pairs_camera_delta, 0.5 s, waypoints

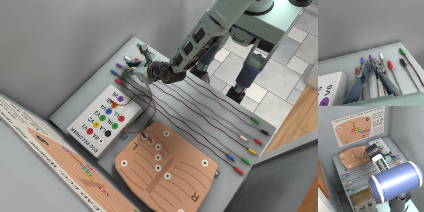R -129 -166 924, -62 -21 76, 60 -75 28, 18. Base. Camera 828, -5 -39 -92

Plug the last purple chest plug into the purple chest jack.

position x=-32 y=-13 z=+32 rotation rx=-0.4 ry=-1.5 rz=-2.8 | base forward=-1 left=+0 turn_left=+0.0
